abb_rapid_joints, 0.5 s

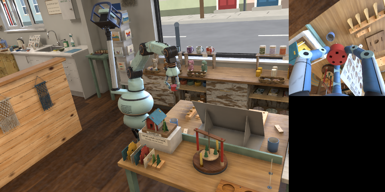R joints 123 45 50 6 89 -61, -338 -536 316, 0 0 -100, 46 -89 0, 44, tips 0 -29 146, 26 16 146, -27 16 146. Torso joints 282. Base. Camera -1728 -1203 987, 75 50 -42, 49 -86 -14
MoveAbsJ [123.2,45.1,49.9,6.3,89.1,-60.6], vmax, fine, tool0;
g_MoveTo 44.1;
Set_thumb [0.0,-29.0,146.3];
Set_index [25.7,15.6,146.5];
Set_middle [-26.8,15.8,146.4];
Set_torso [282.2];
Set_base [0.0,0.0,0.0];

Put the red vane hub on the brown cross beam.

MoveAbsJ [123.2,45.0,50.0,6.4,89.1,-60.7], vmax, fine, tool0;
g_MoveTo 29.1;
Set_thumb [0.0,-18.9,142.8];
Set_index [11.9,9.1,141.5];
Set_middle [-11.7,8.4,141.3];
Set_base [-78.0,34.6,5.0];
